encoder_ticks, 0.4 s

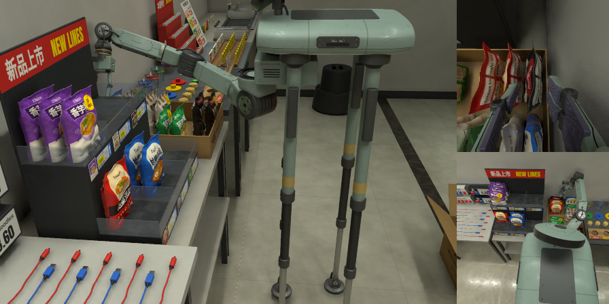R joints 43 100 -71 50 -64 104 -73, 845 -86 1003, 0 50 -87, 100 0 0, 46. Torso joints 600. Base. Camera 121 1464 1568, 13 -88 -46, -99 -13 -3
2541,3182,1243,2617,1319,3235,1217,46,600,0,0,2048

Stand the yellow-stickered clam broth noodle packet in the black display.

2541,3182,1243,2619,1319,3234,1219,46,600,0,-70,2048
